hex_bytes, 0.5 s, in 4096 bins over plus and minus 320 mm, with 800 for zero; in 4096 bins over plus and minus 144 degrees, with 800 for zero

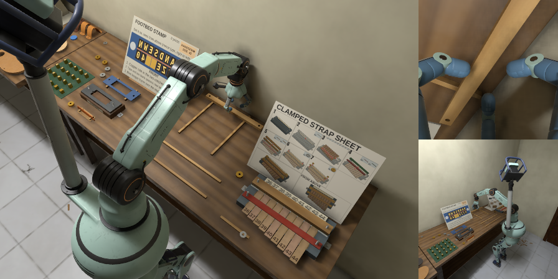R 119 1086 1041, 1 100 1, 65 -2 76, 46, tips 0 -31 133, 27 15 132, -27 16 133. Base. Camera 1954, 0 79 61, 100 0 0

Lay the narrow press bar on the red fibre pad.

8047FE8BE800800800AD1800800800800800800800800800800800800
